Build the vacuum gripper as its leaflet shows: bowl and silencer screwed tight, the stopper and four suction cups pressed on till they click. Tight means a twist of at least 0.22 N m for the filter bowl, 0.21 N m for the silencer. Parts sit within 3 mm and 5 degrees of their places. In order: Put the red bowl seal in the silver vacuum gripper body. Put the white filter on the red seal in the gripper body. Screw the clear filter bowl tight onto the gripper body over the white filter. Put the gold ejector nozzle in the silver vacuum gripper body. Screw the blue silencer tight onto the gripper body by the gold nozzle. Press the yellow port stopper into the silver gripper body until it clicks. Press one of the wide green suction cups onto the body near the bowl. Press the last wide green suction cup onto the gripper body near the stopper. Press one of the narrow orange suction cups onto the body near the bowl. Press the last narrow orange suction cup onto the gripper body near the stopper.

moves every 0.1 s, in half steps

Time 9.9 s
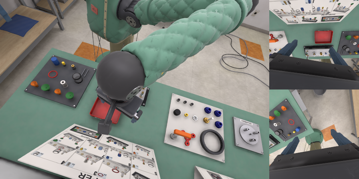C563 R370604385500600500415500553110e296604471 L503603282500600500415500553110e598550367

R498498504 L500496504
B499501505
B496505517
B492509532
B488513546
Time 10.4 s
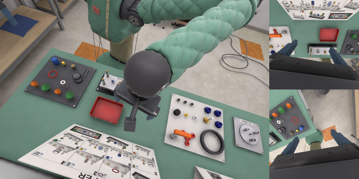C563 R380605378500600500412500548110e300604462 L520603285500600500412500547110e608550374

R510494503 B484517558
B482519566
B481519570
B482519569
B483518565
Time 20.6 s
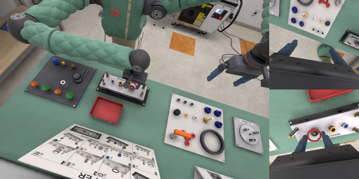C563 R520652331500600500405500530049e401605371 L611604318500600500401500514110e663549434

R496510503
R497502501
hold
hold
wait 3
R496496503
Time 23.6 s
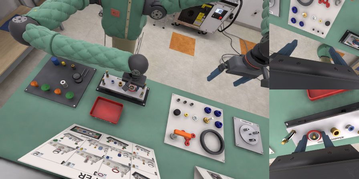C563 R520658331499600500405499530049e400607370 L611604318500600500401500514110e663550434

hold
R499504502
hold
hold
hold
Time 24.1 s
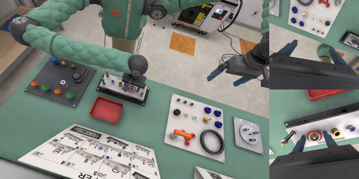C563 R520659331500600500405500530061e400608370 L611604318500600500401500514110e663550434

hold
hold
R497490501
R497482501
R498478499
R498480499
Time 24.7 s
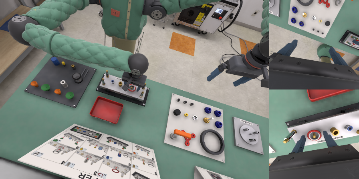C563 R520656331500600501405500530061e400607371 L611604318500600500401500514110e663550434

R498480499
R498480499
R497486501
hold
hold
R499496502498500499481
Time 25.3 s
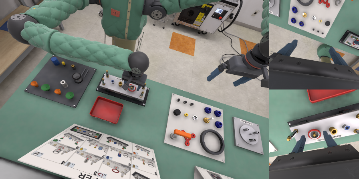C563 R520653330500600500405500530061e400605371 L611604318500600500401500514110e663550434

hold
hold
hold
R496500503
R496506503
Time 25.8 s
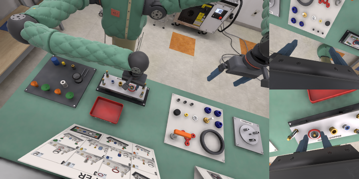C563 R520653330500600500405500530042e400605371 L611604318500600500401500514110e663550434

R499508502
R499508502
R499508502
R498510504
R498514504
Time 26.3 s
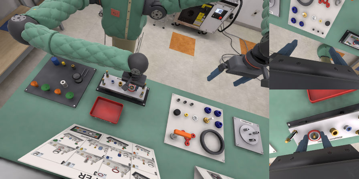C563 R520656330500600500405500530042e400607371 L611604318500600500401500514110e663550434

R499512502
R501512503
hold
R498492504
R498484504
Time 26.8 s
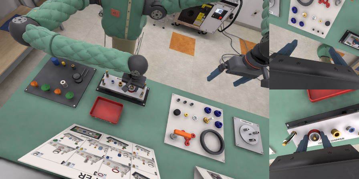C563 R520658330500600500405500530042e400608370 L611604318500600500401500514110e663550434

R496480503501500498518
hold
R499494502500500500500
hold
hold
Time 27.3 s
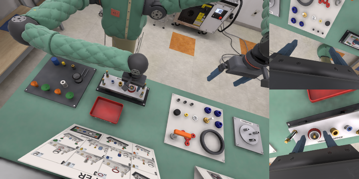C563 R520656331500600500405500530060e400607371 L611604318500600500401500514110e663550434

hold
hold
R495476502
R490456502
R480448504
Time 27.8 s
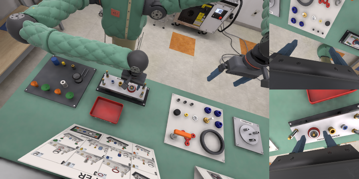C563 R519650330500600500405500530060e399605371 L611604318500600500401500514110e663550434

R471454506500500500503
R455456505
R443458503500500500496e465484516
R430464506
R419470507500498500493
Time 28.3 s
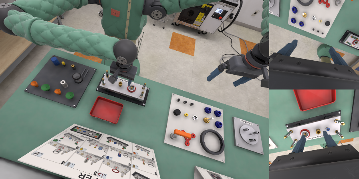C563 R505640331500600500405500530060e389599376 L611604318500600500401500514110e663550434

R406482505
R396490507
R394496508
R394498508502500501495e428510543
R392498507
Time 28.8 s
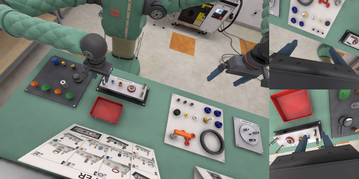C563 R480639332501600500404500529048e367601387 L611604318500600500401500514110e663550434

R394498508
R392500507
R392500507499500502496
R396502507e441512551
R399504506e446512551
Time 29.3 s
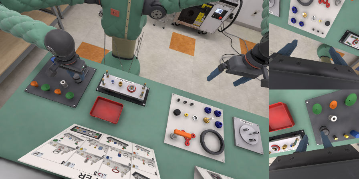C563 R449640333500600500404500529044e348605403 L611604318500600500401500514110e664550434

R407512508e453520546
R419522507500500500497e461528539
R431530504500500500507e468522533
R442534505
R458536504
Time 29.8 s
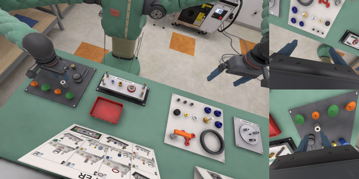C563 R430647334500600500404500529041e336609415 L611604318500600500401500514110e664550434

R471534504
R483532503
R492528503500500500503
R496520503
R498510504500500500496
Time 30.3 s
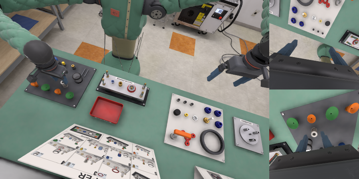C563 R427655334500600500404500529044e333614418 L611604318500600500401500514110e664550434

R499502502
R499500502
hold
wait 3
R498506504
R498518504
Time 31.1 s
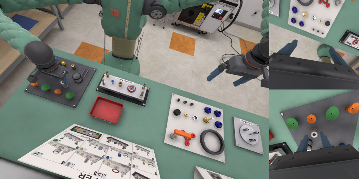C563 R427656334500600500404500529040e333614418 L611604318500600500401500514110e664550434

R498526504
R500526504
R500520504
R498510504
R499502502
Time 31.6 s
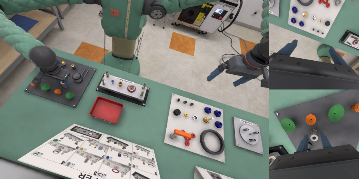C563 R427662335500600500404500529040e333617418 L611604318500600500401500514110e664550434

R499500502
R499498502500500500471
hold
hold
hold
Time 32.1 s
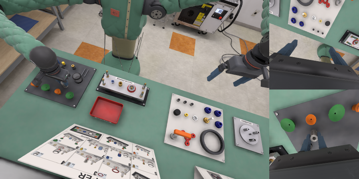C563 R427662335500600500404500529023e333617418 L611604318500600500401500514110e664550434

hold
hold
R501476503
R508454502
R520442501e516474481
R533444501
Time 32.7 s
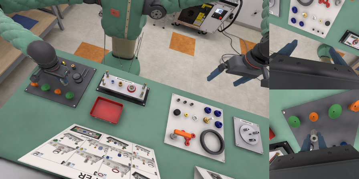C563 R430654335500600500404500529023e334614416 L611604318500600500401500514110e664550434

R548440501
R560440500
R577440498
R588448498e560468441
R598454499
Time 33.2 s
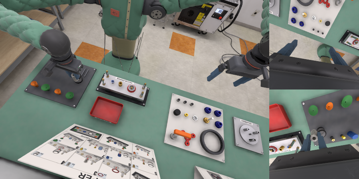C563 R450639334500600501404499530023e345605405 L611604318500600500401500514110e664550434

R603456499
R604460497
R606460498e581474439
R605460500e583468445
R603460499
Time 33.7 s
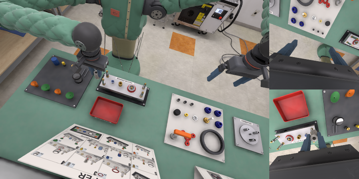C563 R478629333500600501404499530023e365596390 L611604318500600500401500514110e663550434

R607458499
R606460498
R601468498
R597476498
R585488499e580490468
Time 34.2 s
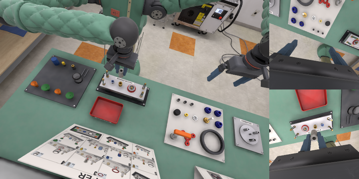C563 R506621332499600501404499529023e389590379 L611604318500600500401500514110e663550434

R573504500e569498474
R557522501
R544540501
R529554501
R517564502
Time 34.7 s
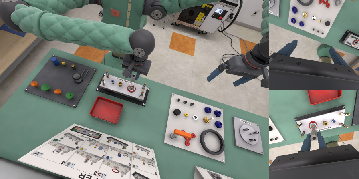C563 R519629332499600501404499529023e401592373 L611604318500600500401500514110e663550434

R508566502
R501558503
R498548504
R498534504
R499522502
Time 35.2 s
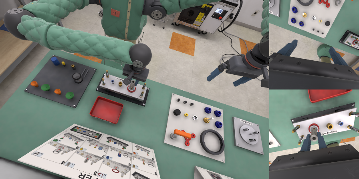C563 R520645332500600500404500529023e401600372 L611604318500600500401500514110e663550434

R499514502
hold
hold
R496496503
hold
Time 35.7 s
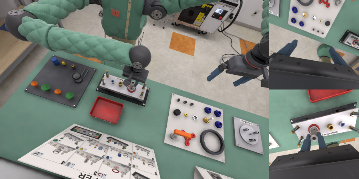C563 R520647332500600500404500529023e400601371 L611604318500600500401500514110e663550434

hold
hold
R499500502
R499504502
R499506502
R499504502
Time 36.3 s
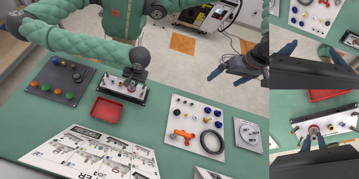C563 R520648332500600500404500529023e400602371 L611604318500600500401500514110e663550434

R499504502
R499506502
R499510502e506508496
R498514504
R498520504
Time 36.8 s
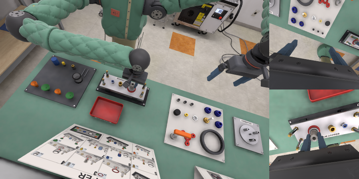C563 R520651332499600500404499529023e400602371 L611604318500600500401500514110e663549434

R499514502
R499506502
hold
hold
hold
R498498504498500499515
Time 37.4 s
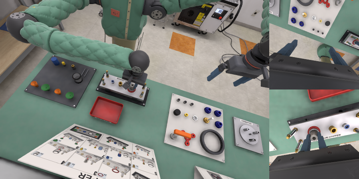C563 R520653332500600500404500529023e400604371 L611604318500600500401500514110e663550434

R498498504498500499512
hold
R499498502
hold
hold
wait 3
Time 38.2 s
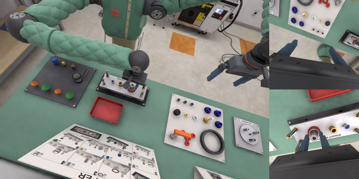C563 R520653332500600500404500529035e400604371 L611604318500600500401500514110e663550434

R496474505
R489454504500498500505
R479446506500492500500
R467452508500488500504
R452456512500484500500
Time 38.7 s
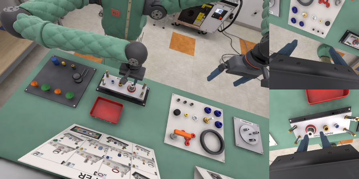C563 R515643333500600500403500523039e397600373 L611604318500600500401500514110e663550434

R437462514500478500503
R421468517500472500500
R411478519500468500508e432508529
R403492521500466500500e425514535
R394500521502462501504e418524540
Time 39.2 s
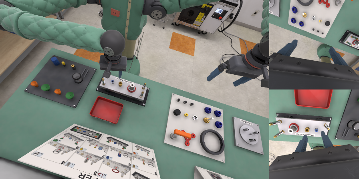C563 R492638337500600499400500495051e378600381 L611604318500600500401500514110e663549434

R394506521502462501500e418526544
R391506522500462500504
R393506523500462500500
R396506522500462500503
R401512520502464501500
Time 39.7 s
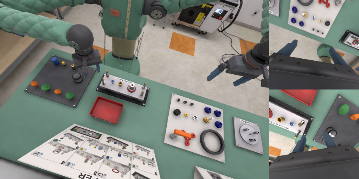C563 R467640341501600499407501463058e355606396 L611603318500600500401500514110e664550434

R404520519501466503503e439528552
R418528518499472502500e448528548
R430534515500476500500e454526544
R447536512500482500500e466530532
R460536509500486500500e478526523
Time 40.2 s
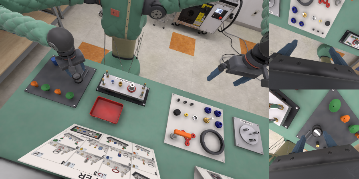C563 R446649345500600500420500440061e340613410 L611604318500600500401500514110e664550434

R474534507500490500500e487522514
R487528505500496500504e496520503
R494520504
R496512503500500500497
hold
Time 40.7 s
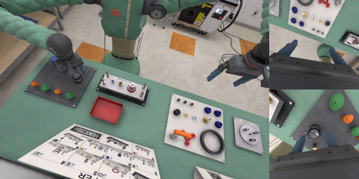C563 R443655346500600500422500438062e337617413 L611604318500600500401500514110e664550434

R499500502
hold
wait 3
R499508502
R496522503
R496532503
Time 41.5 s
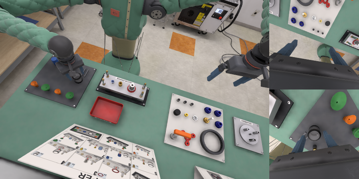C563 R443659346500600500422500438062e337618413 L611604318500600500401500514110e664550434

R497532501
R499526502
R499514502
R499506502
hold
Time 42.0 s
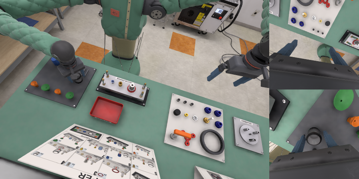C563 R443664346500600500422500438062e336621413 L611604318500600500401500514110e664550434

hold
R498496504500500500472
hold
R499498502
hold
R499498502
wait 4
R499500502
hold
hold
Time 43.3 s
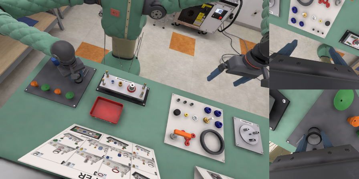C563 R443664346500600500422500438045e336621413 L611604318500600500401500514110e664550434

R499478502
R501454503
R504438502
R506436501e513470486
R517432497e522466477
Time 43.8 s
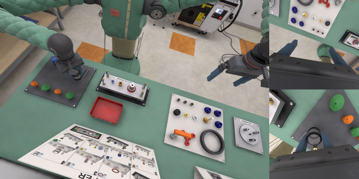C563 R444653345500600500422500438045e338616412 L611604318500600500401500514110e664550434

R529432496e531468468
R543436494e540472459
R555444492500498500500e547470454
R568454489
R580464486
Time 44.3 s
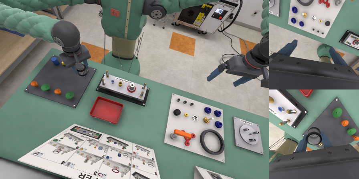C563 R457638343500600500422500437045e348607402 L611604318500600500401500514110e664550434

R592478485
R598486486
R602490483500498500500e587486436
R604492484
R602492483
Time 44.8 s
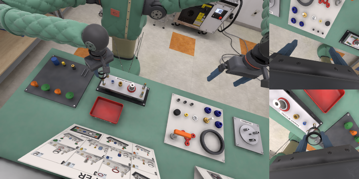C563 R483635338499600501423500437045e369602386 L611604318500600500401500514110e663550434

R600492482
R597496483
R592502485498498499500
R580510488e577500466
R569516491
